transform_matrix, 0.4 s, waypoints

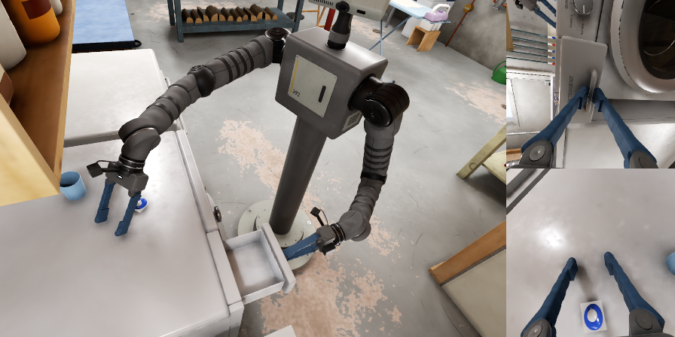R 842 -13 994, 59 21 -78, 34 -94 0, 57. L 484 321 876, 92 -33 -21, -20 7 -98, 9. Camera 859 481 1660, -50 -46 -73, -75 66 10
right matrix: 0.735 0.337 0.589 0.842 0.262 -0.941 0.213 -0.013 0.626 -0.002 -0.780 0.994; gripper: 0.057
left matrix: -0.337 -0.199 0.920 0.484 -0.942 0.069 -0.330 0.321 0.003 -0.978 -0.210 0.876; gripper: 0.009

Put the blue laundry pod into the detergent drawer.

right matrix: 0.737 0.345 0.582 0.826 0.270 -0.939 0.215 -0.019 0.620 -0.001 -0.785 1.017
left matrix: -0.336 -0.200 0.920 0.483 -0.942 0.071 -0.329 0.321 0.001 -0.977 -0.212 0.876; gripper: 0.000
